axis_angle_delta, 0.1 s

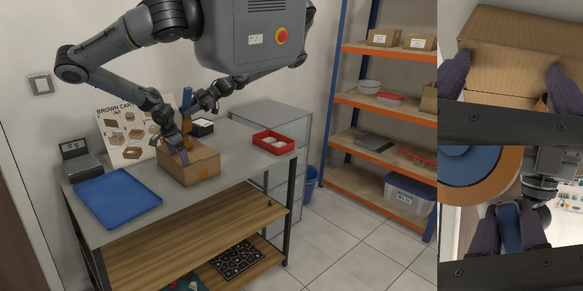R 305 90 298, 6 94 -34, -94 -6 -34, 26. L 264 151 120, 2 -24 -97, 100 6 0, 94. Base. Camera -770 594 714, 76 -47 -44, -54 -84 -3

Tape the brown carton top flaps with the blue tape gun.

right position: -3.7 -0.3 -0.5; rotation: 0.05 -0.99 0.10 5.2; gripper: 0.0
left position: -0.1 0.0 -0.3; rotation: 0.75 -0.36 0.56 0.1; gripper: 9.4
base: 0.0 0.0 0.0
